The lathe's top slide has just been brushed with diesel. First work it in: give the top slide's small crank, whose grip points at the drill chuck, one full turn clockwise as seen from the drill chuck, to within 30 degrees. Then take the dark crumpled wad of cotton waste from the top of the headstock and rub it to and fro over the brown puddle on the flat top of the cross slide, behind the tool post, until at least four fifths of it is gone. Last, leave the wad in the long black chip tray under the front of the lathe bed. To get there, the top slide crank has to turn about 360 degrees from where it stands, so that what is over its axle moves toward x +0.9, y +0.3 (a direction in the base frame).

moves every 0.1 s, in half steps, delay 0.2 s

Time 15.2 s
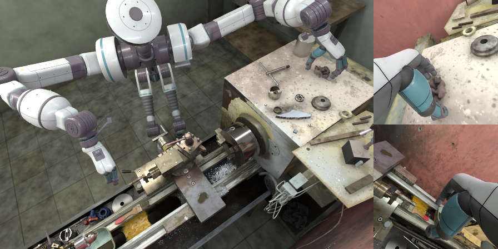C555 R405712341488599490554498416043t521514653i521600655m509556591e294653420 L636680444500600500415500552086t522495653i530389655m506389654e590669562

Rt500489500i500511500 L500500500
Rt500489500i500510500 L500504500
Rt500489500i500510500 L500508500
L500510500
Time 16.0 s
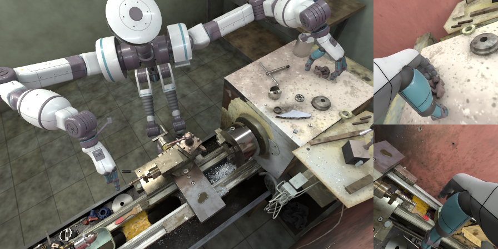C555 R405712341488599491554499416076t521492653i521623655m509554593e294653420 L636682444500600500415500552086t522495653i530389655m506389654e589669562

hold
hold
hold
hold
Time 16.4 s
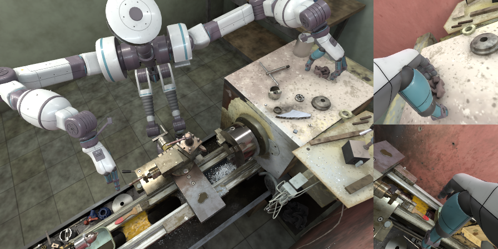C555 R405712341488599491554499416076t521492654i521623655m509554593e294653420 L636682444500600500415500552086t522495653i530389655m506389654e589669563

Li500499500
L501498499t500496500i500502500m500504500
L500496497t500493500i500506500m500507500
Lt500490500i500509500m500510500
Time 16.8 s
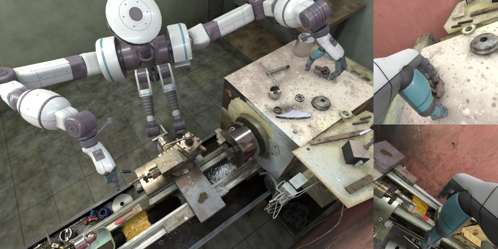C555 R405712341488599491554499416076t521492654i521623655m509554593e294653420 L636682444500600500415500552086t522495653i530388655m506389654e589669563

Lt500489500i500511500m500511500
Lt499490500i500511500m500506500
Lt499502500i500504500m499500500
Lt500501500m500501500
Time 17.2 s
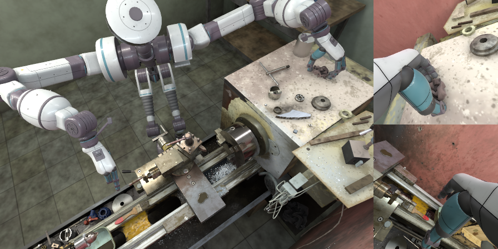C555 R405712341488599491554499416076t521492654i521623655m509554593e294653420 L636681443500600500415500552064t522485653i530400655m506400655e590669562

Lt501495499i500502499m500503499
Lt501490499i500506499m500504499
Lt500489499i500507499m500504499
Lt500489499i500509499m500506499
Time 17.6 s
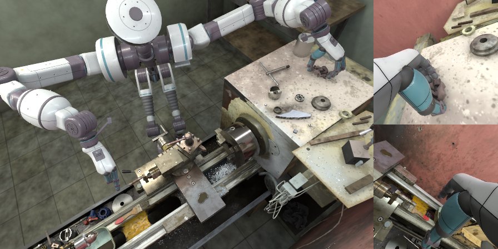C555 R405712341488599491554499416076t521492654i521623655m509554593e294653420 L636681443500600500415500552062t522484653i530402654m506401654e590669562

Lt500489499
Lt500489499
Lt500489499
Lt500489499i500508499m500505499
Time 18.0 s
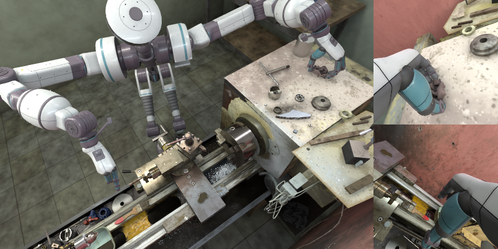C555 R405712341488599491554499416076t521492654i521623655m509554593e294653420 L636681443500600500415500552057t521482653i530405654m506403654e589669562

hold
hold
R500496500e503488503 L500496500t501489499i500507499m500505500
R500488500e507460510 L500488503e496480507
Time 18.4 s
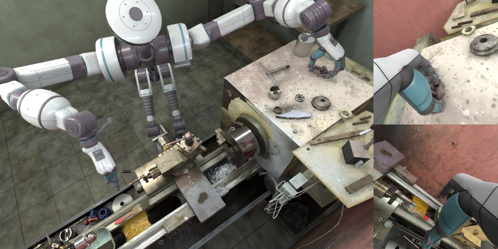C555 R405712341488599491554499416076t521492654i521623655m509554593e294653420 L636681443500600500415500552055t521481653i530406654m506405654e589669562

R501474501e511432517 L500476503499500499500e494464509
R500460503e516412521 L500462503t500489499i500508499m500505499e494450509
R500448503e517406522 L500452503e497450503
R500440500499500499500e517404525 L500440503t500492500i500506500m500504500e500450500
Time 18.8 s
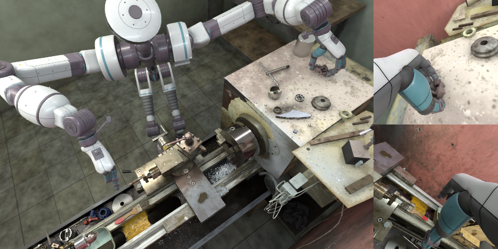C555 R405708341488599491554499416076t521492654i521623655m509554593e296642423 L636677444500600500415500552051t521479653i530407654m506407654e589663563

R500446497e514414520 L500446500t500494500i500504500m500502500e501456499
R499448499e514420517 L500448500t500496500i500503500e501456501
R500452500e514424514 L500454500i500502500e501456501
R501450501e514426514 L500452500499500499500t500497500m500501500e501456501
